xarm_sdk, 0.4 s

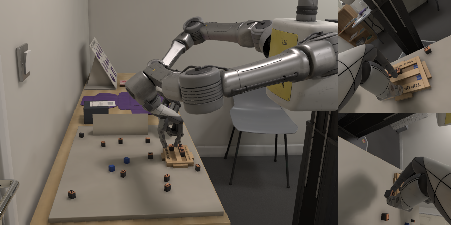R 492 -186 79, 33 44 -84, -80 60 0, 4, tips 16 35 135, 17 63 136, 7 47 74, -11 45 66. L 492 15 74, 0 0 -100, 97 23 0, 10, tips 15 -32 135, 16 -70 136, 7 -47 77, -10 -44 69. Base. Camera 647 1222 577, -12 -95 -31, -99 11 3
right.set_servo_cartesian([492.2, -186.3, 78.9, -179.8, 33.2, -126.8])
right.set_gripper_position(32)
right.move_thumb(16.0, 35.1, 134.6)
right.move_index(17.5, 63.3, 135.8)
right.move_middle(7.3, 47.2, 74.3)
right.move_ring(-11.1, 44.7, 65.6)
left.set_servo_cartesian([492.4, 14.6, 73.7, 179.9, 0.0, 103.5])
left.set_gripper_position(82)
left.move_thumb(15.5, -32.1, 134.6)
left.move_index(16.1, -69.8, 136.0)
left.move_middle(7.3, -46.8, 77.4)
left.move_ring(-10.4, -43.7, 69.3)
base.move(0.0, 0.0, 0.0)

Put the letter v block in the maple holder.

right.set_servo_cartesian([469.2, -78.0, 78.9, -179.7, 33.2, -107.5])
right.set_gripper_position(0)
right.move_thumb(16.9, 41.6, 132.5)
right.move_index(18.3, 57.4, 134.0)
right.move_middle(7.2, 47.2, 74.1)
right.move_ring(-11.0, 44.5, 65.9)
left.set_servo_cartesian([513.9, 121.9, 71.6, 179.8, -0.1, 130.6])
left.set_gripper_position(79)
left.move_thumb(15.1, -32.0, 134.6)
left.move_index(15.8, -69.7, 135.9)
left.move_middle(6.3, -46.7, 79.3)
left.move_ring(-10.4, -43.5, 70.6)
base.move(0.1, 0.0, 0.0)
